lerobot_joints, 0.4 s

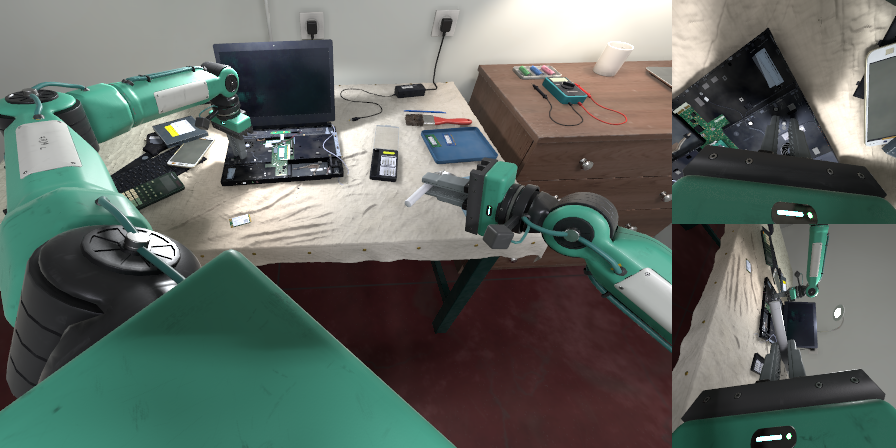R joints 69 19 -76 104 -89 28 -109, 510 198 224, 0 97 -26, 0 26 97, 11. L joints 50 84 -61 70 90 -79 -8, 474 755 34, 0 -1 -100, -12 99 -1, 15. Torso joints 531. Camera 112 55 578, 48 44 -76, 67 -74 0
{"right_j1.pos": 68.6, "right_j2.pos": 19.0, "right_j3.pos": -75.8, "right_j4.pos": 104.2, "right_j5.pos": -89.3, "right_j6.pos": 27.6, "right_j7.pos": -109.2, "right_grip.pos": 10, "left_j1.pos": 50.1, "left_j2.pos": 83.6, "left_j3.pos": -60.8, "left_j4.pos": 70.1, "left_j5.pos": 90.4, "left_j6.pos": -78.6, "left_j7.pos": -7.7, "left_grip.pos": 13, "t1.pos": 530.7}

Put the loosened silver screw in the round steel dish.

{"right_j1.pos": 68.6, "right_j2.pos": 19.0, "right_j3.pos": -75.8, "right_j4.pos": 104.2, "right_j5.pos": -89.3, "right_j6.pos": 27.6, "right_j7.pos": -109.2, "right_grip.pos": 0, "left_j1.pos": 49.9, "left_j2.pos": 83.9, "left_j3.pos": -60.8, "left_j4.pos": 70.7, "left_j5.pos": 90.3, "left_j6.pos": -78.2, "left_j7.pos": -7.4, "left_grip.pos": 0, "t1.pos": 530.7}
